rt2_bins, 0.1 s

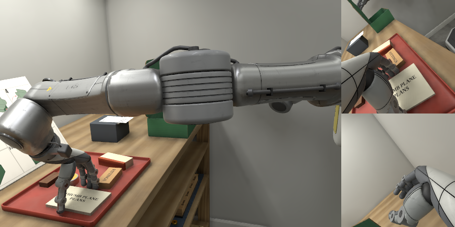R 863 -257 1039, 37 89 -27, 92 -38 0, 37, tips 14 25 134, 25 77 135, 6 78 135, -11 78 131. L 613 558 872, 0 2 -100, -25 97 2, 95, tips 10 5 134, 25 -107 135, 6 -106 135, -11 -107 131. Base. Camera 87 921 1226, 55 -79 -26, -83 -56 -4

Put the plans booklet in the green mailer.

0 128 128 128 128 128 128 166 128 128 128 128 128 128 128 128 128 128 128 128 128 128 127 128 128 128 22 128 128 128 128 128 128 128 128 128 128 128 128 128 128 128
